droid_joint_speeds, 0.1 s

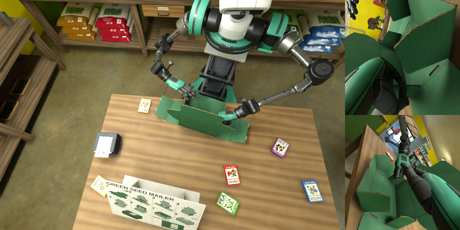R joints 25 43 -6 114 97 -70 -63, 487 -146 896, 32 41 -86, 5 90 44, 27, tips 59 102 75, 26 142 99, 4 147 108, -17 142 100, -40 116 92. L joints 104 56 -111 107 91 -18 -49, 568 105 821, 54 -6 -84, -6 99 -11, 0, tips 17 -36 107, 19 -50 107, 6 -45 62, -10 -43 56, -22 -42 51. Torso joints 182. Base. Camera 975 15 1778, -36 -18 -91, -37 93 -4

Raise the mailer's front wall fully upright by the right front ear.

[-0.27, -0.03, 0.10, 0.07, -0.04, 0.12, -0.27, 0.70, -0.026, 0.014, -0.005, 0.000, 0.000, 0.000, 0.000, 0.000, 0.000, 0.000, 0.009, -0.007, -0.008, 0.024, -0.026, 0.00, 0.00, 0.00, 0.00, -0.01, 0.00, 0.01, 1.00, 0.000, 0.000, 0.000, 0.000, 0.000, 0.000, 0.000, 0.000, 0.000, 0.000, 0.000, 0.000, 0.000, 0.000, 0.000, 0.000, 0.000, 0.000, 0.00]
